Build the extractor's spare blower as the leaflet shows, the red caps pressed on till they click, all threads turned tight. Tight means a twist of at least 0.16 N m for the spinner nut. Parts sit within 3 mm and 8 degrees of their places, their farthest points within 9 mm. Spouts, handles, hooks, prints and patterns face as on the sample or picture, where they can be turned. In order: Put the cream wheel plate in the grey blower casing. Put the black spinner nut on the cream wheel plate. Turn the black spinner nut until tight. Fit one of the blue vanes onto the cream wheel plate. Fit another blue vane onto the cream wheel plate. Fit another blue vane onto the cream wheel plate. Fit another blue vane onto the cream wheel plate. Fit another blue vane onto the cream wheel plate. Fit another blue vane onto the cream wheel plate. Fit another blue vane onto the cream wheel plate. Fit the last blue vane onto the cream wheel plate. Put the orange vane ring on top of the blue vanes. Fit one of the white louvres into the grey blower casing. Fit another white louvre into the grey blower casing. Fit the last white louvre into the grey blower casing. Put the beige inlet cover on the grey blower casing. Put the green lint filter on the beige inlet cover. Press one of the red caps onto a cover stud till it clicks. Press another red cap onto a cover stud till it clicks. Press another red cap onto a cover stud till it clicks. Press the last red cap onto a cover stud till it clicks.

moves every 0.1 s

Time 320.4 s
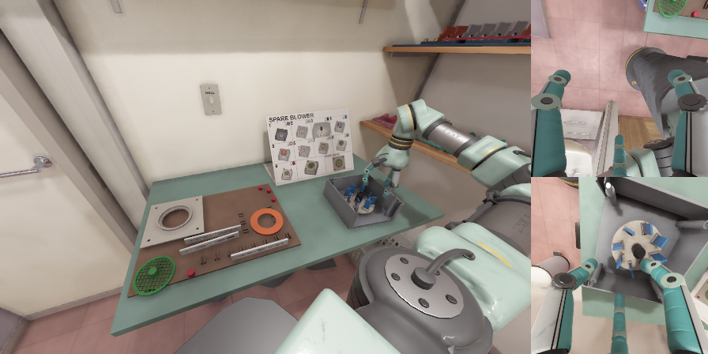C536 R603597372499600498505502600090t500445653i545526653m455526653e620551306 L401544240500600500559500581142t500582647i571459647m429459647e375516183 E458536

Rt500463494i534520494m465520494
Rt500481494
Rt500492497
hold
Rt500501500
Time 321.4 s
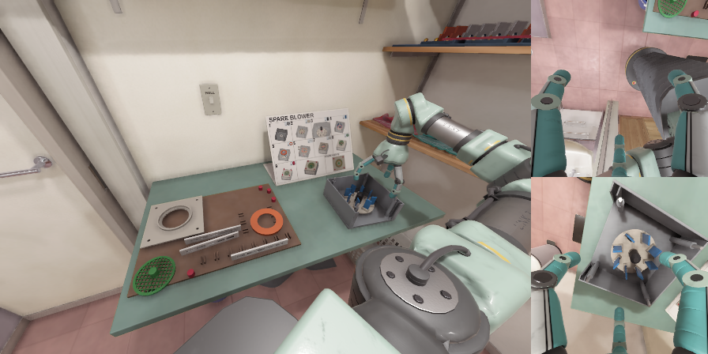C536 R599593371499600498481502598120t500433647i559534647m440534647e620548307 L401544240500600499559500581142t500582647i571459647m429459647e375516183 E458536

R473495495501458501500t500505500i489494500m511494500
R472499496500457501500t500504500i490494500m510495500
R472502495500457501500t500506500i490494500m510494500
R472503495500457501500t500507500i490494500m510494500
R473503495501457501500t500508500i490494499m510494500
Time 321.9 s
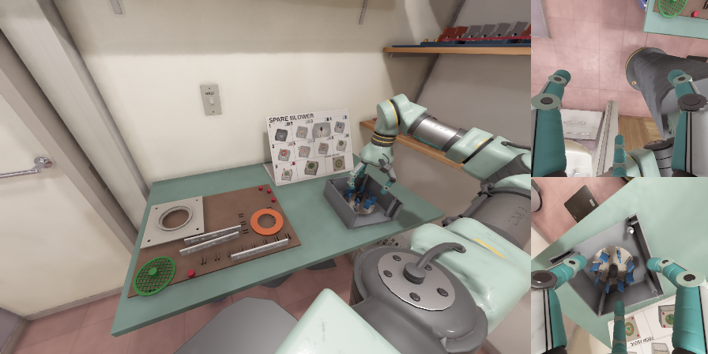C536 R587594370499600498424501564090t500442647i543525647m456525647e619548309 L401545240500600500559500581142t500582647i571459647m429459647e374516183 E458536

R473504495501457501500t500509500i490494495m510494496
R473504495501457501500t500509500i489494491m510494492
R472504495500457500500t500509500i489494487m511494488e493501512
R473504496500457500500t500510497i496498494m505497494e492503514
R473505496500457501500t500512492i496498494m504498494e493504512
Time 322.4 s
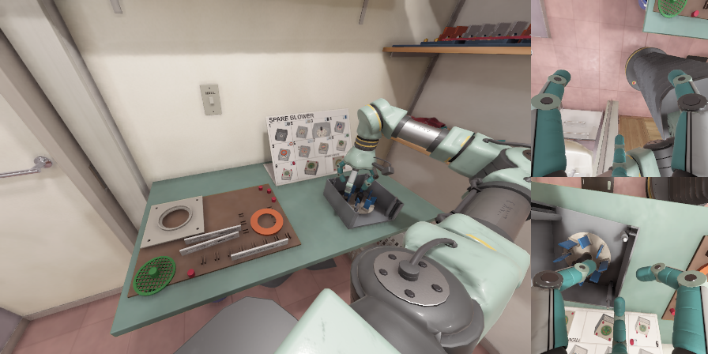C536 R574596369500600498400500502059t500456645i529517635m470517636e616547313 L401544240500600499559500581142t500582647i571459647m429459647e375516183 E458536

R473504495500457501500t500512489m503499496e492502513
R473504495501456501500t500510490i499500499m500500499e492501512
R472504495501456501500t500508498i494496497m506496497e491503514
R472505495501457501500t500498503i500499500m501499499
R473504495500457500500t500499500
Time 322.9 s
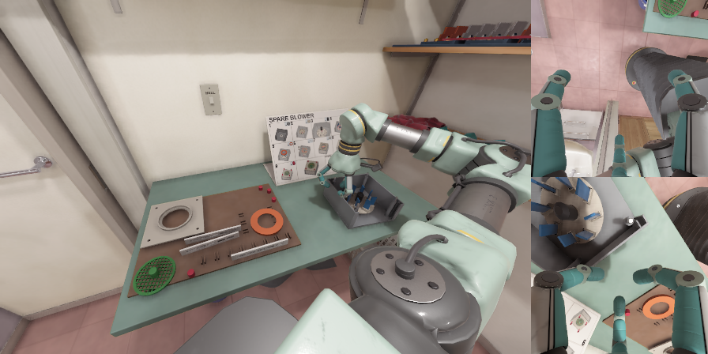C536 R562599367499600499421499439045t500467638i525514632m474515632e613548319 L401544240500600500559500581142t500582647i571459647m429459647e375516183 E458536

R473504496500457500500t500502496i499499499m502499498
R473504495500457500500t500502495i501501500m499501500
R473505495501457501500
R473505495501457501500
R473504495500457501500t500500499
